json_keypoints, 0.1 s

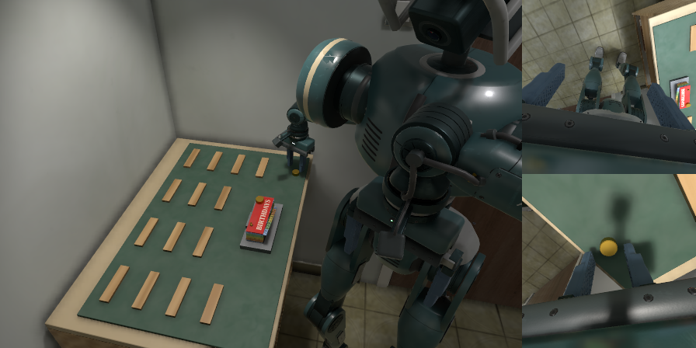R -135 -449 49, 0 0 -100, 6 -100 0, 40. L 339 98 438, 0 0 -100, 0 -100 0, 110. Base. Camera 678 199 862, -54 -55 -64, -70 71 -2
{"right": {"points": [-134.9, -449.5, 169.2, -137.1, -419.7, 49.3, -133.4, -479.2, 49.2]}, "left": {"points": [338.6, 98.0, 557.9, 338.6, 33.0, 437.9, 338.6, 163.0, 437.9]}, "base": [0.0, 0.0, 0.000]}

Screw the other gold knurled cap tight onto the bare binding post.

{"right": {"points": [-135.4, -448.6, 154.2, -137.7, -421.3, 34.3, -133.8, -475.8, 34.2]}, "left": {"points": [338.7, 98.3, 557.8, 338.7, 33.3, 437.8, 338.7, 163.3, 437.8]}, "base": [-0.1, 0.1, 0.000]}
